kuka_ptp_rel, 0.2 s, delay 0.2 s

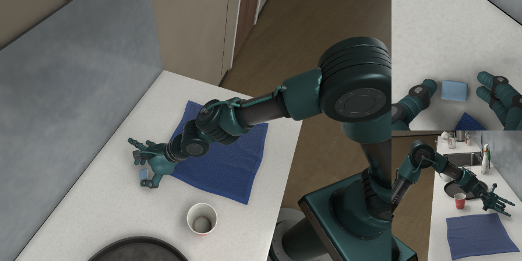R joints 33 32 106 -11 -1 63, 651 -332 29, 67 -20 -72, -10 -98 18, 51, tips 0 -35 144, 35 103 129, 12 34 146, -12 34 146, -35 103 129. Camera 593 38 725, -18 -54 -82, -94 35 -2

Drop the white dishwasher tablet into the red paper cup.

PTP_REL {A1 0.00, A2 0.33, A3 0.17, A4 0.00, A5 -0.48, A6 -0.09}
GRIP(51.9)
